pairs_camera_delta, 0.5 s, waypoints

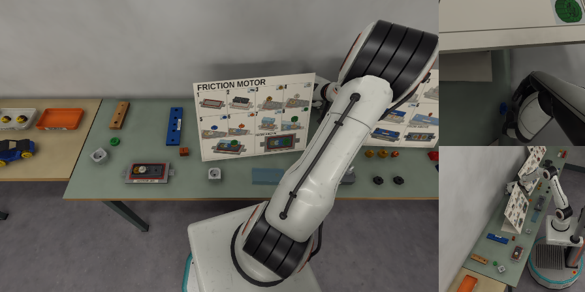R 397 -202 992, 36 12 93, -75 -56 36, 13, tips 24 42 155, 24 92 156, 9 62 105, -14 57 94, -30 55 84. Camera 1523, 0 -55 -83

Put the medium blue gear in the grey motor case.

position x=+1 y=+5 z=+6 grip=-7 thumb thumb_x=+0 thumb_y=+5 thumb_z=+0 index index_x=+0 index_y=-5 index_z=+0 middle middle_x=+0 middle_y=+0 middle_z=+0 ring ring_x=+0 ring_y=+0 ring_z=+0 little little_x=+0 little_y=+0 little_z=-1
